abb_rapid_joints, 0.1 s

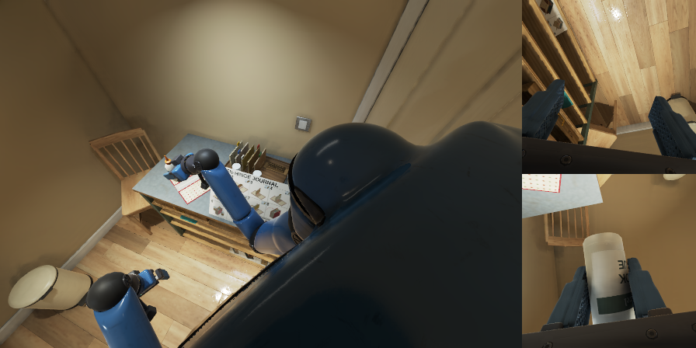R joints 3 15 123 20 -85 -16, 622 -173 391, 78 29 -56, -35 94 0, 41. L joints -17 -2 125 -1 -112 6, 419 118 204, 19 -4 -98, 17 99 -1, 94. Torso joints 830. Base. Head -50 50. Camera 79 -59 902, 41 -49 -77, -77 -64 0
T_ROB_R: MoveAbsJ [3.5,15.0,123.1,19.9,-84.6,-15.8], vmax, fine, tool0;
T_ROB_R: g_MoveTo 41.2;
T_ROB_L: MoveAbsJ [-16.6,-2.2,125.2,-1.1,-111.8,6.2], vmax, fine, tool0;
T_ROB_L: g_MoveTo 94.0;
Set_torso [830.4];
Set_base [0.0,0.0,0.0];
Set_head [-50.0,50.4];

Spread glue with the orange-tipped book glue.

T_ROB_R: g_MoveTo 33.4;
Set_base [-57.4,-18.9,-0.2];
